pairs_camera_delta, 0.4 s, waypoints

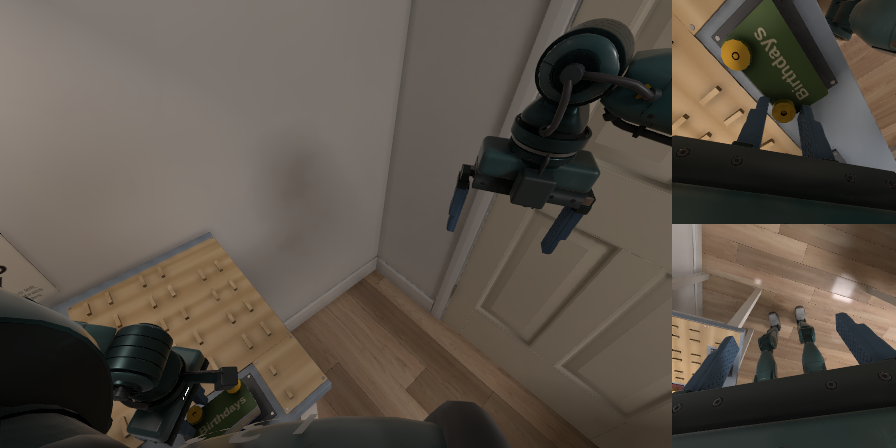R 219 10 419, 0 73 68, 94 24 -25, 110. L -229 306 501, 0 73 68, -16 68 -72, 34. Base. Head 20 43. Camera 628, 0 -73 -68

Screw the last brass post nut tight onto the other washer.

R: position x=+0 y=+0 z=+0 | L: position x=+1 y=+0 z=+0 rotation rx=+0.0 ry=-36.0 rz=-33.7 | base forward=+0 left=+0 turn_left=+0.0 | head pan=-0.1 tilt=+0.0
